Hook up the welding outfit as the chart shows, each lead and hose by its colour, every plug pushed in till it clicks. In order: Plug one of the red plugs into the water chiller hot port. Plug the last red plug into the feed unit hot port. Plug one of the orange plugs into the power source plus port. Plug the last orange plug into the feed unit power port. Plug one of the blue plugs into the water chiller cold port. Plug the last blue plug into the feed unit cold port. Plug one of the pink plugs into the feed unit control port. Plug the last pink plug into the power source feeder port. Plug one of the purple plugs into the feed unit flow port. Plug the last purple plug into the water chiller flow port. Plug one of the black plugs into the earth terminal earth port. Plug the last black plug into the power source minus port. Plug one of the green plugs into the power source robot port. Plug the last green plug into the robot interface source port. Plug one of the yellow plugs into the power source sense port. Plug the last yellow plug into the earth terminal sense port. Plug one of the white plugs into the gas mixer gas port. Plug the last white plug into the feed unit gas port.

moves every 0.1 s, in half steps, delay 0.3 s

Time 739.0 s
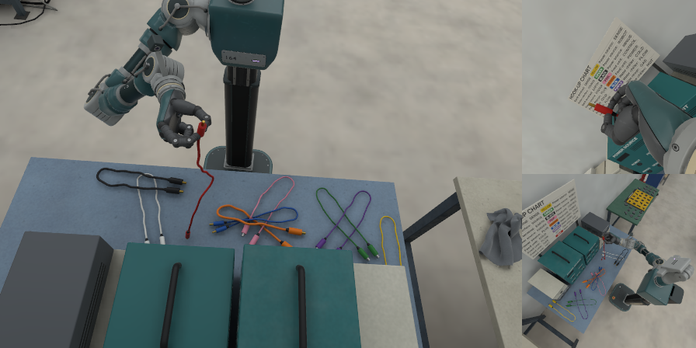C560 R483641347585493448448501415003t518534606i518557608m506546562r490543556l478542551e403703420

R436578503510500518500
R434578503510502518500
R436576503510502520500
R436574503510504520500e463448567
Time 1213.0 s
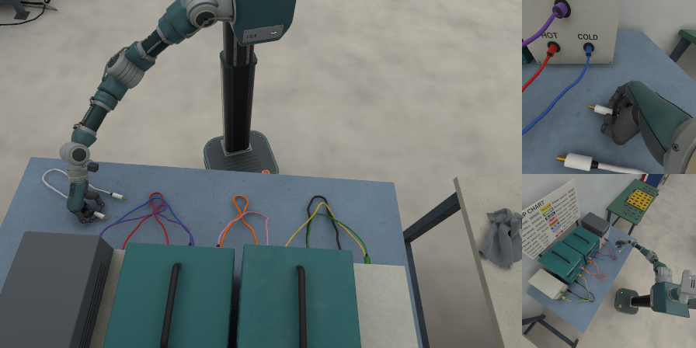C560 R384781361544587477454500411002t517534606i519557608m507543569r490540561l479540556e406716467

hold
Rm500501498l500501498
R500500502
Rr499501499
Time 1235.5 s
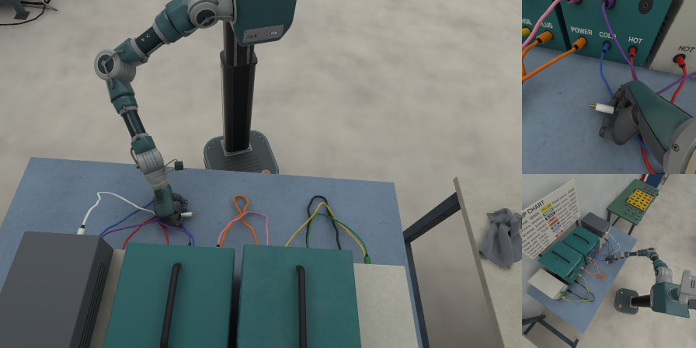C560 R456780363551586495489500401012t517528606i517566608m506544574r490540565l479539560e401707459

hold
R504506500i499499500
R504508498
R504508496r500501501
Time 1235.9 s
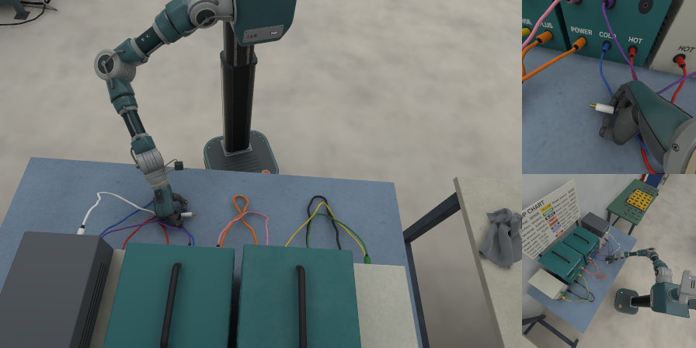C560 R456780363551586495489500401012t517528606i517566608m506544574r490540566l479539559e401707459

R504508496t500504500i500496500r500501500
Rt500505500i501495500l500500501
Ri501495500
Ri501495500r500500501l500500501
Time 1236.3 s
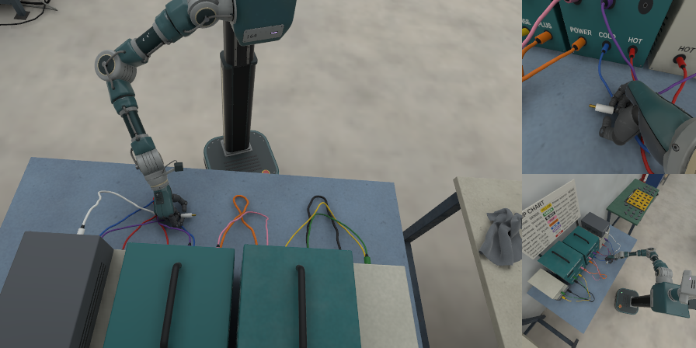C560 R456780362551586494489500401010t517529607i518564608m506543574r490540566l479539559e402708458

Rt500502500i500495500
Rt501503498i501494497m500500499r499500500
Rt501511494i502487493m500500497r500501498l500501498
Rt502518489i504481487m500500497r500500497l500500497
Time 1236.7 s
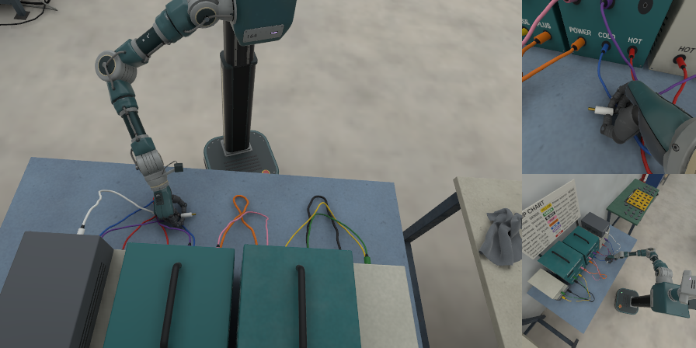C560 R456780362551586494489500401004t517533607i518560609m506543574r490540566l479539559e402708458

Rt502518490m500500497r500500497l501500497
Ri504483489m500500497r500500497l501501498
Rt502518489m500500497r500500497l501501498
Rm500500497r500500497l500500498
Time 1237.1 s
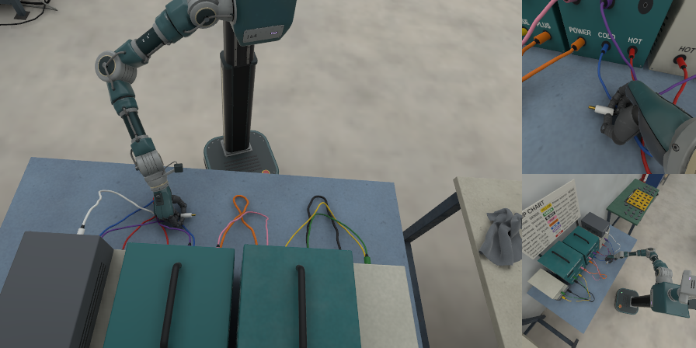C560 R456781361551586494489500401002t518534606i519557607m506543571r490540563l479539557e402708458

Rt502518489i504483490m500500497l500500498
Rm500500497r500501497l500500498
hold
R504502508i504482490m500501498l500501498
R506492510
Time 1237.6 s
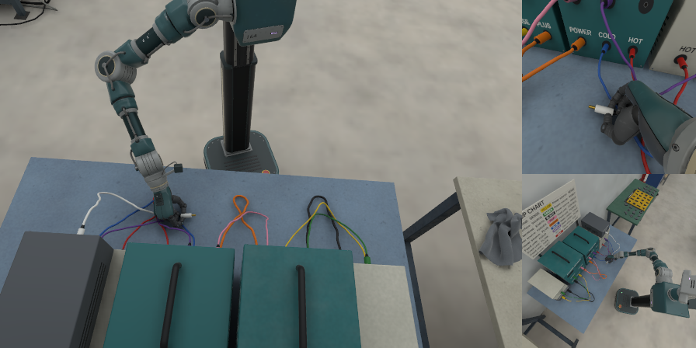C560 R456781361552586495489500401001t518534606i519557607m507544566r490540559l479540553e402707457

R506478514500502498500t502519489i504482489m500501498r499501499
R506460518500506498500
R508446526500510498500
R512436534500516500500r500502499l500501499
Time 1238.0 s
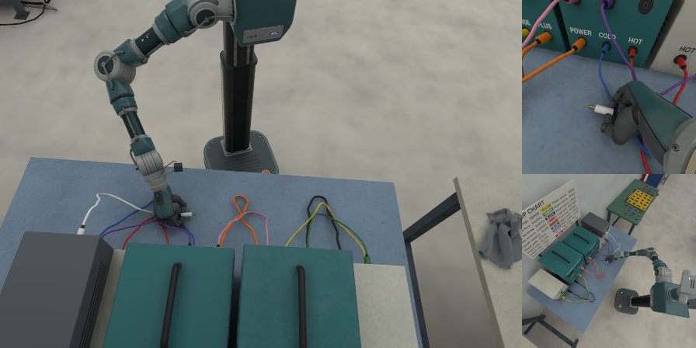C560 R457779362552585495489501401002t518534606i518557608m507545563r490541557l479541552e401706458

R512434536500524500500
R508438526500530500500
R504446514500532500500
R502454504500534500500
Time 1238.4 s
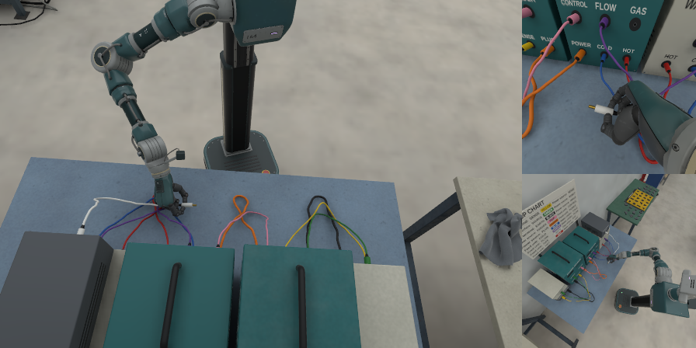C560 R458766368551585489477501403002t518534606i518557608m507545563r490543556l478542551e398706468

R500458498500538500500
R500458494500538502500
R500458494500538502500
R498458494500538502500
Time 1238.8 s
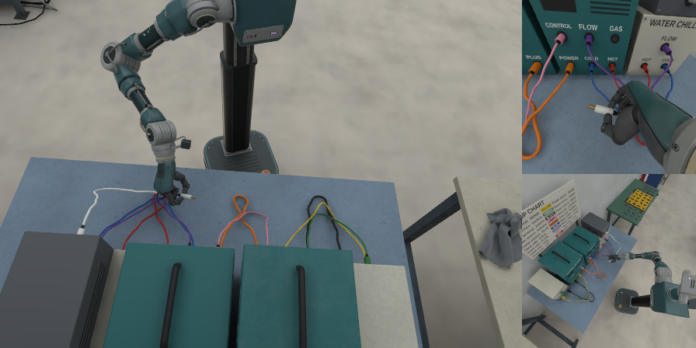C560 R457756369547585476454501411002t518534606i518557608m507545563r490543556l478542551e403715474

R498460494502538500500e530526474
R498462492502536500500
R498468486502536502500
R498478480502536502500
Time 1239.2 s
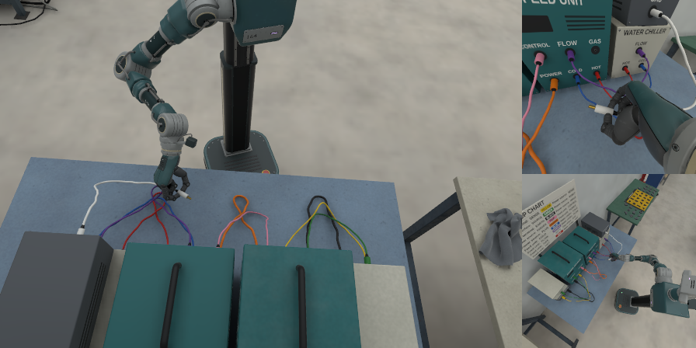C560 R456749367539586466434500425002t518534606i518557608m507545563r490543556l478542551e409722472

R496482474500538502500
R496486472500538502500
R496488472502536500500
R494488472502536500500
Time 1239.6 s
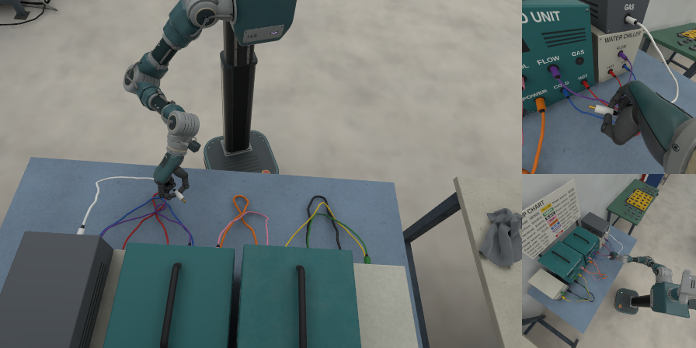C560 R455742362526586457414501449002t518534606i518557608m507545563r490543556l478542551e419728461

R494488472500538500500e544504444
R494488470500538502500
R494492466502536502500
R494498464502536500500
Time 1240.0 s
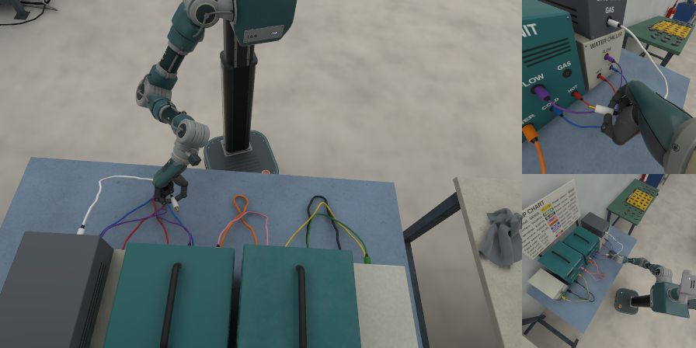C560 R453740356516587453405501470002t518534606i518557608m507545563r490543556l478542551e427731453

R494504460500536500500
R492508456500536500500
R492512456502530500500
R494514456500520500500
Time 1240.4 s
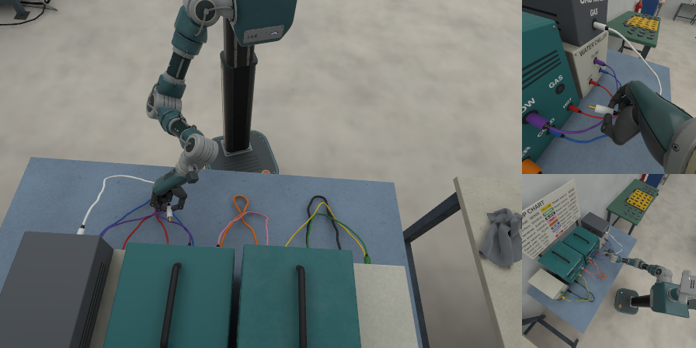C560 R451740348503587451400501497002t518534606i518557608m507545563r490543556l478542551e437730441

R496514458500512500500
R498516458
R498514460
R500512468e508482478
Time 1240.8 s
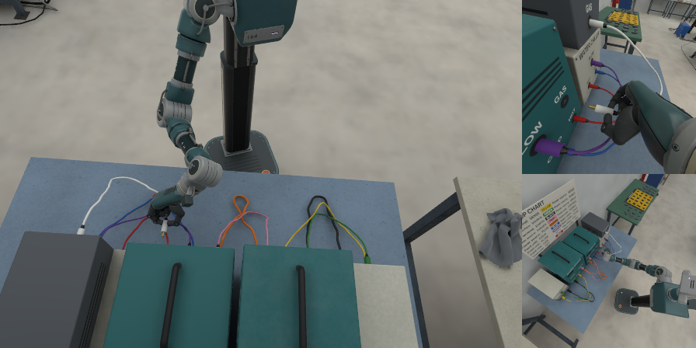C560 R449743337493588453401501516002t518534606i518557608m507545563r490543556l478542551e449727429

R500508478
R500504490
hold
hold
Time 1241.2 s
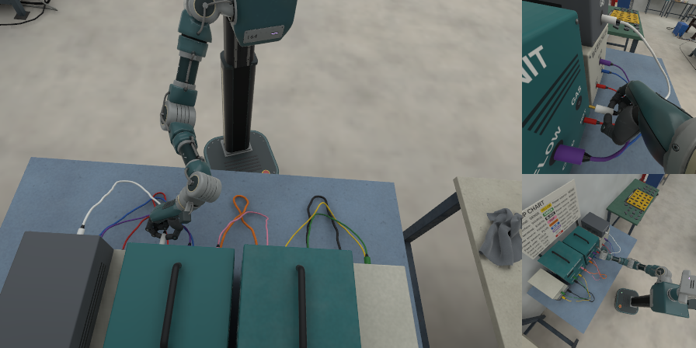C560 R449747330493588453401501517002t518534606i518557608m507545563r490543556l478542551e451724425

R500494498
R498494494
R498494490
R498496492
hold
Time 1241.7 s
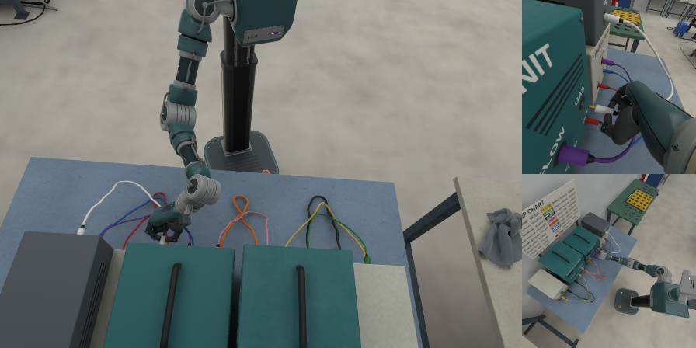C560 R449746329493588453401501517002t518534606i518557608m507545563r490543556l478542551e452723424

hold
R502496502
hold
R502498502
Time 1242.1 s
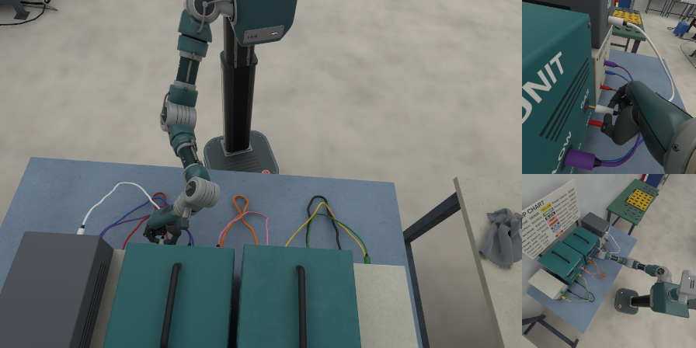C560 R448746327493588453401501517002t518534606i518557608m507545563r490543556l478542551e452722423

R502498500
R502498498
R502498496
R502498494
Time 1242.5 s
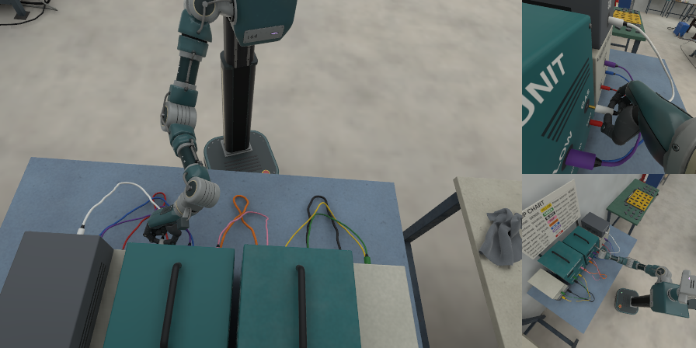C560 R448746326493588453401501517002t518534606i518557608m507545563r490543556l478542551e453722423

R500498494
hold
R502496498
hold
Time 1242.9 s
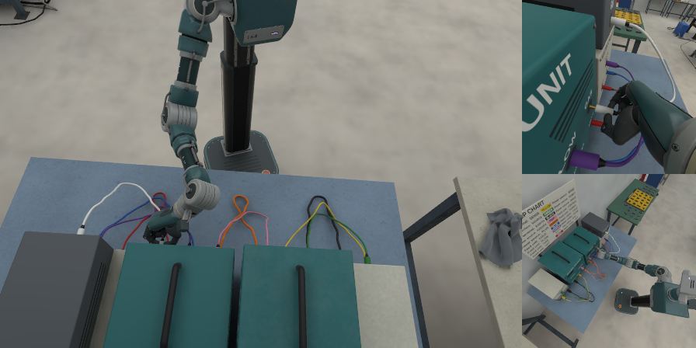C560 R448746325493588453401501517002t518534606i518557608m507545563r490543556l478542551e453721422

hold
hold
R502496500
R502494500
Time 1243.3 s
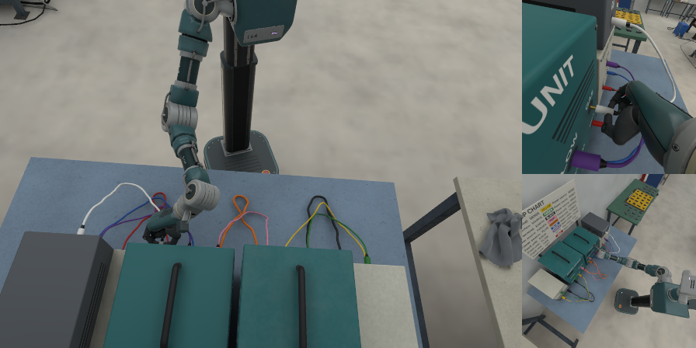C560 R448746325493588453401501517002t517534606i518557608m507545563r490543556l478542551e454721421

R502492498
R502492496
R502492494
R502494492
R502496492
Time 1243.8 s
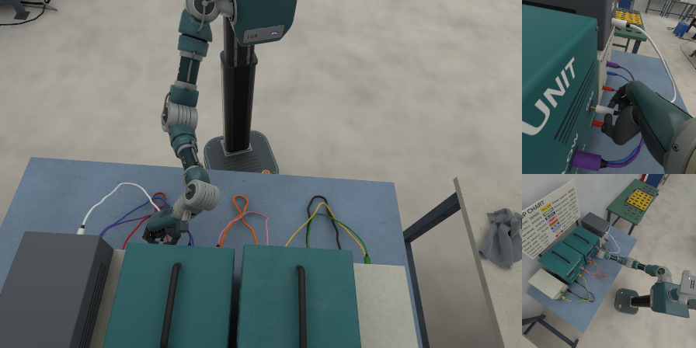C560 R448745324493588453401501517002t517534606i518557608m507545563r490543556l478542551e454720421

R504496490
R504496488
R504496486
R504496488
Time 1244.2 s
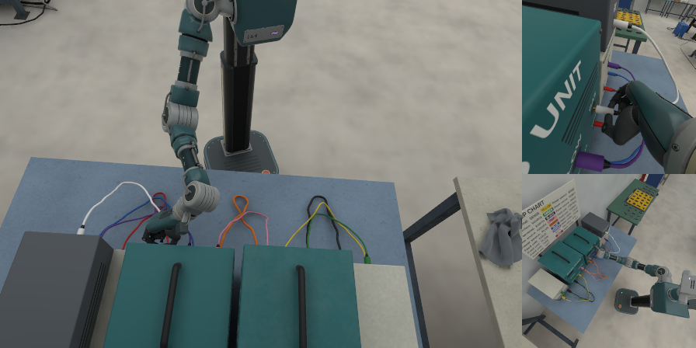C560 R448745323493588453401501517002t516535606i518557608m507545563r490543556l478542551e455719420

R504496486
R504496484
R504498486
R504496490
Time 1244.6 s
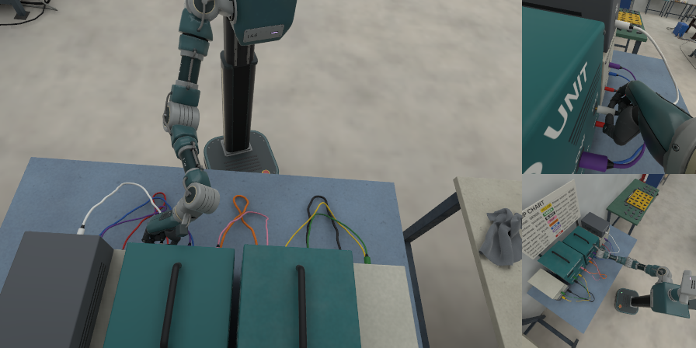C560 R448745322492588453401501517001t515535606i518558608m507545563r490543556l478542551e456718419

hold
hold
R504498500
R502498508
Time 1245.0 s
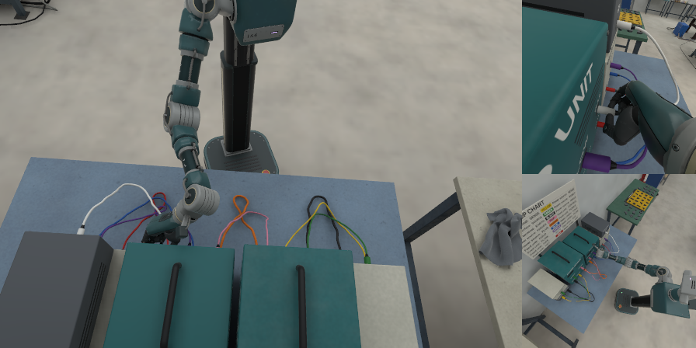C560 R448745321492588453401501517001t514535605i518558608m507545563r490543556l478542551e456718418

R502498510t504512494i503488493m500500503r500499502l500499501
Rt502501499i500501498m500499506r500499504l501498506
Rt501492501i498509500m500499510r500497507
Rt500491502i495511500m500499508r500498508l501498506
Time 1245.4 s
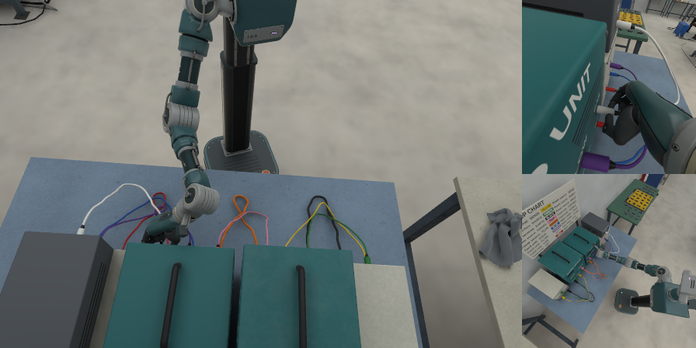C560 R448745321493588452401501517002t516535606i519558608m507545563r490543556l478542551e455719419

Rt500490502i497509500m500500505r500499507l500499504
Rt500496500i498503500r500500504l500500502
Rt500499499r500500504l500500501
R500498504i500499500
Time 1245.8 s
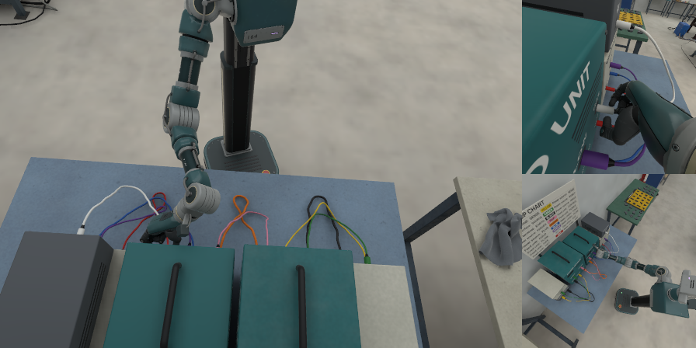C560 R449745322493588453401501517015t517526608i518569608m507543573r490540565l479539558e455719419

R502486510r500501502
R502474518
R504462526r500500499
R504454532t500499500i500501500r500500498
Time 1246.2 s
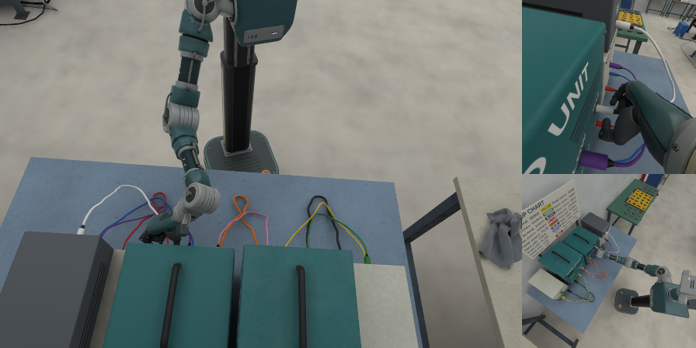C560 R449744323493588453401501517017t517525607i517569608m507544574r490540568l479539559e455719420

R502452546498498500500r500500498
R498456560500496500500t500497500i500503500e464512524
R494458574500494500500
R494458582500494502500
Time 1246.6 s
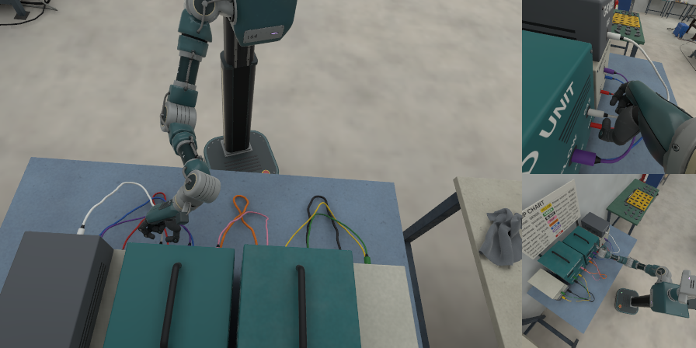C560 R449735329493587452401501516017t517524607i517570608m507544574r490540567l479539559e451721422

R496458584500492502500t499496500i499503500e508542544
R494458584500492500500t499497500e564562548
R494462588502494500500t499495500i499505500e592562549
R491462588502496502500t500498500i500502500e588546543
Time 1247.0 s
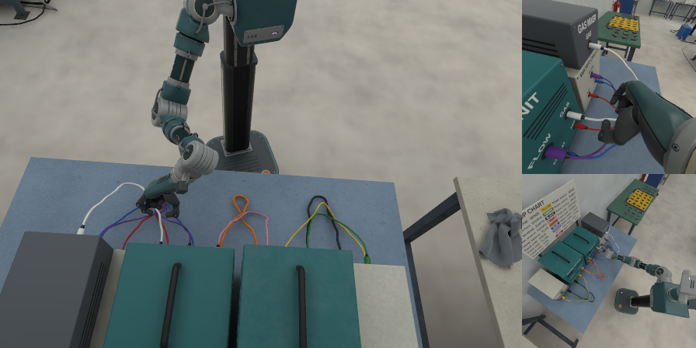C560 R447726345495587451401501511022t517521607i517573608m507544574r490540567l479539559e446727430

R489462588500496502500t499496502i499504501e580534534
R487464584500496500500t500498501i500502500e572524528
R490468574500496500500t499496503i499504503e560514520
R494474558500496502500e548506512
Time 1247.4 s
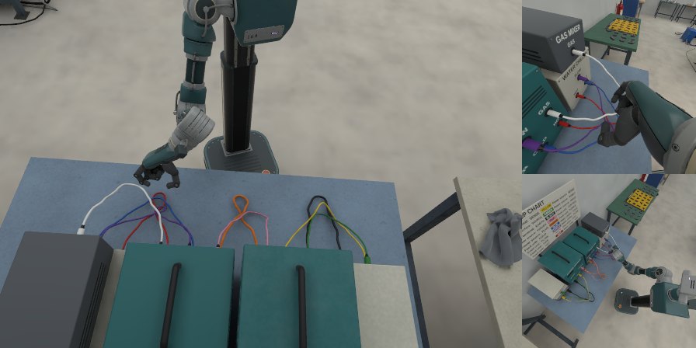C560 R445718363498587451400501507029t516517607i516577608m507544574r490540567l479539559e463737440

R498484534e528502506
hold
hold
R502500502
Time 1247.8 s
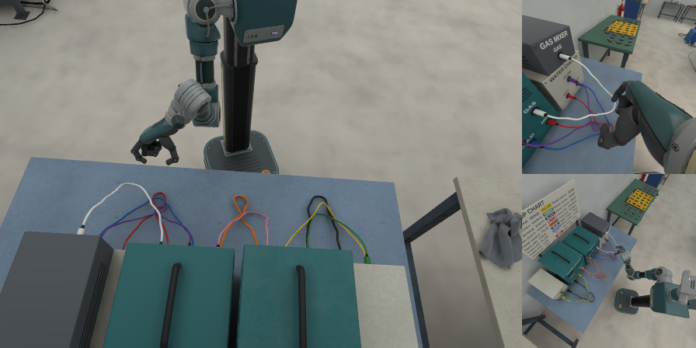C560 R444712375499587451400501504034t515513610i515581611m507544574r490540567l479539559e473739443

hold
hold
hold
hold
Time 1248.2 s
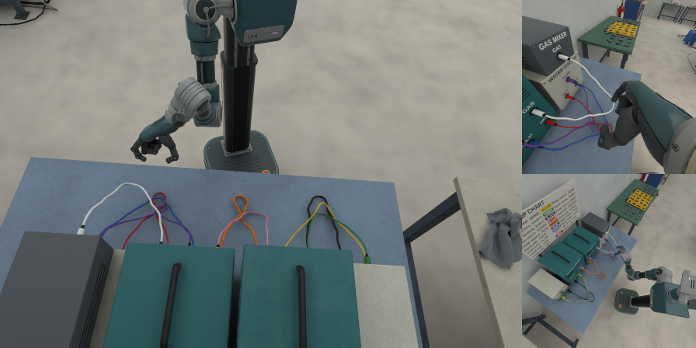C560 R443712375499587451400501504035t515513610i515581611m507544574r490540567l479539559e473739443

hold
hold
hold
hold
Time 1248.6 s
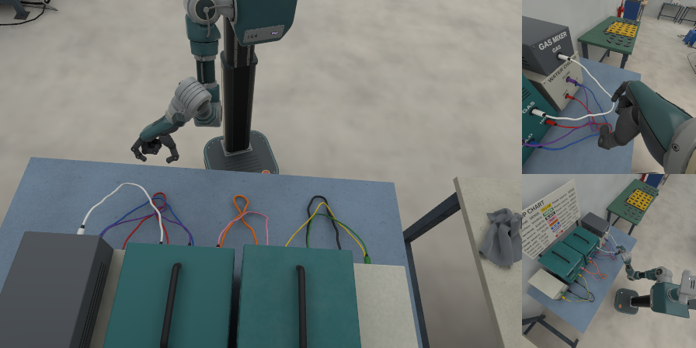C560 R444712375499587451400501504035t515513610i515581611m507544574r490540567l479539559e473739443

hold
hold
hold
hold
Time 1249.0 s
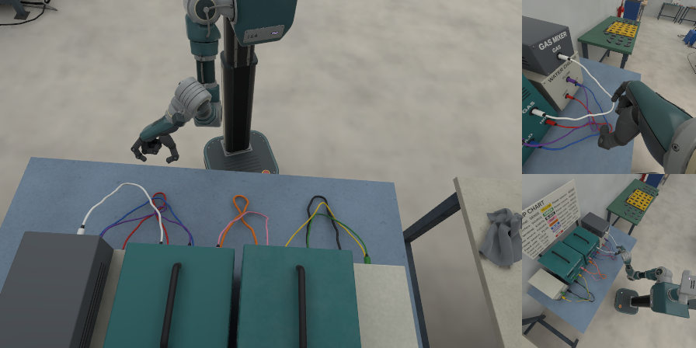C560 R444712375499587451400501504035t515513610i515581611m507544574r490540567l479539559e473739443

done
